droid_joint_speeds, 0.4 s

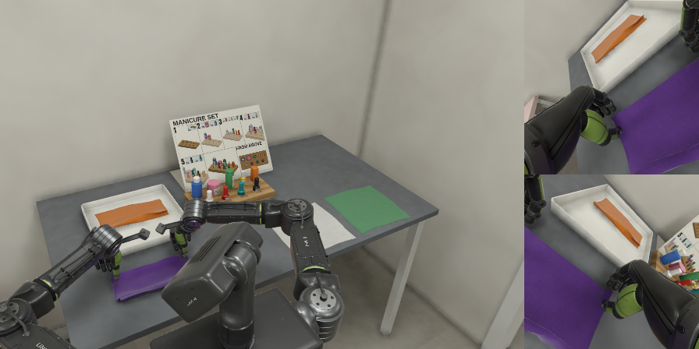R joints 96 29 -98 86 67 -67 59, 595 -106 36, -7 -1 -100, 100 6 -7, 27, tips 15 26 125, 21 68 125, 4 68 125, -13 68 122, -28 70 109. L joints 89 30 -88 87 60 -72 57, 597 105 38, -5 1 -100, -100 7 5, 31, tips 15 -24 124, 21 -69 125, 4 -70 125, -13 -70 122, -28 -71 109. Torso joints 276. Base. Camera -419 247 967, 72 -46 -51, -52 -85 5

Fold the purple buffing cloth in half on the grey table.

[0.00, 0.04, 0.00, 0.08, -0.08, 0.03, 0.07, 0.72, 0.000, 0.000, 0.000, 0.000, 0.000, 0.000, 0.000, 0.000, 0.000, 0.000, 0.000, 0.000, 0.000, 0.000, 0.000, 0.00, 0.03, 0.00, 0.07, -0.07, 0.02, 0.06, 0.68, 0.000, 0.000, 0.000, 0.000, 0.000, 0.000, 0.000, 0.000, 0.000, 0.000, 0.000, 0.000, 0.000, 0.000, 0.000, 0.000, 0.000, 0.000, 0.000]
